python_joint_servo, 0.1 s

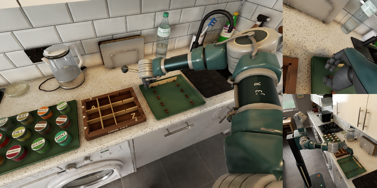R joints 101 45 -125 97 -128 63 -81, 614 -240 982, 0 -2 -100, 86 -51 1, 17, tips 15 31 124, 24 63 125, 6 63 125, -10 40 66, -21 39 59. Torso joints 789. Base. Head -20 49. Camera 128 -31 1507, 62 -22 -75, -34 -94 0
arm.servo_j([1.758, 0.782, -2.177, 1.692, -2.229, 1.096, -1.411])
arm.gripper.move(0.017)
arm.move_thumb(0.015, 0.031, 0.124)
arm.move_index(0.024, 0.063, 0.125)
arm.move_middle(0.006, 0.063, 0.125)
arm.move_ring(-0.010, 0.040, 0.066)
arm.move_little(-0.021, 0.039, 0.059)
torso.move(0.789)
base.move(0.000, 0.000, 0.000)
head.move(-0.350, 0.848)

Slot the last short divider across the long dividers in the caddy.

arm.servo_j([1.761, 0.889, -2.182, 1.651, -2.226, 0.901, -1.674])
